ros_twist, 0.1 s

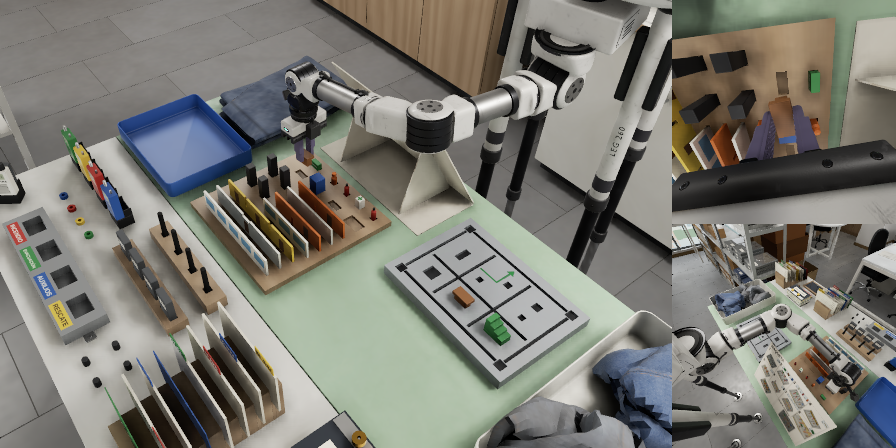R 563 -468 99, 0 -1 -100, -99 12 -1, 23. Base. Camera 1493 403 1138, -54 -45 -71, -64 77 0

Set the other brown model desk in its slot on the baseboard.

twist: {linear: {x: 0.047, y: 0.216, z: 0.067}, angular: {x: 0.02, y: 0.01, z: 0.68}}
gripper: {position: 0.001}
cmd_vel: {linear: {x: 0.000, y: 0.000}, angular: {z: 0.00}}
